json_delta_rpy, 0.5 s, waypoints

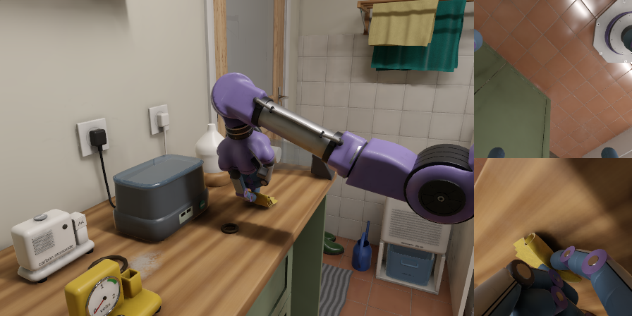R 706 -451 44, 0 -37 -93, 100 0 0, 0, tips 0 21 145, 10 0 178, 0 -23 108, -10 0 178. L 444 406 245, 0 0 -100, 0 -100 0, 195, tips 0 110 179, 110 0 179, 0 -110 179, -110 0 179. Camera 389 250 379, 44 -85 -30, -89 -45 -2

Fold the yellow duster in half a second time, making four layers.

{"right": {"position": {"x": -0.4, "y": 9.9, "z": -13.2}, "rotation": {"roll": 1.5, "pitch": -0.3, "yaw": 0.0}, "thumb": {"thumb_x": 0.0, "thumb_y": 10.0, "thumb_z": -14.0}, "index": {"index_x": -4.9, "index_y": 0.1, "index_z": -2.2}, "middle": {"middle_x": 0.0, "middle_y": -2.3, "middle_z": 3.7}, "ring": {"ring_x": 4.7, "ring_y": -0.1, "ring_z": -2.1}}, "left": {"position": {"x": -0.2, "y": -0.1, "z": 0.1}}}
